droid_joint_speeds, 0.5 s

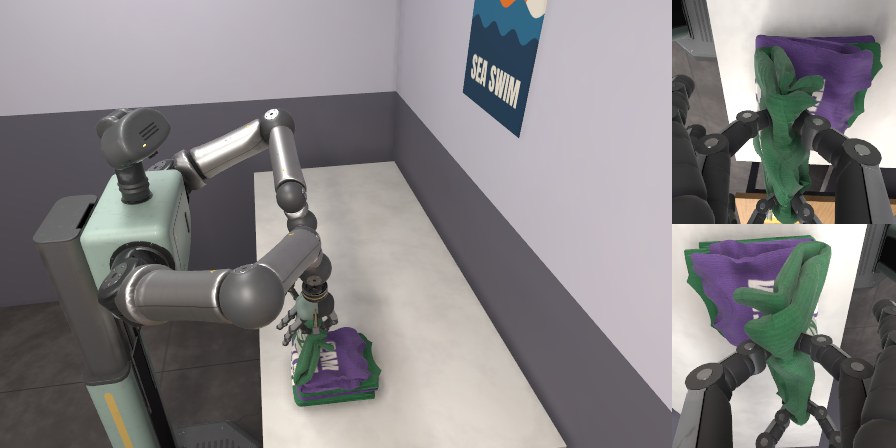R joints 122 42 -121 125 -59 16 -7, 439 -147 1052, 0 17 -98, -100 1 0, 7, tips 0 -14 144, 23 78 145, 0 11 145, -23 89 140. L joints 113 12 -107 112 -67 17 10, 429 -16 1049, -1 -6 -100, 100 -2 -1, 7, tips 0 14 144, 23 -78 145, 0 -11 145, -23 -78 145. Torso joints 792. Base. Camera 365 -1031 1939, 12 83 -54, 99 -15 -1

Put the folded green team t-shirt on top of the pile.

[-0.08, -0.07, -0.09, -0.15, 0.09, -0.05, -0.10, 1.00, 0.000, 0.000, 0.000, 0.000, 0.000, 0.000, 0.000, 0.000, 0.000, 0.000, 0.000, 0.000, -0.07, -0.03, -0.09, -0.17, 0.04, -0.03, -0.15, 1.00, 0.000, 0.000, 0.000, 0.000, 0.000, 0.000, 0.000, 0.000, 0.000, 0.000, 0.000, 0.000, -0.002, 0.000, 0.000, 0.000]
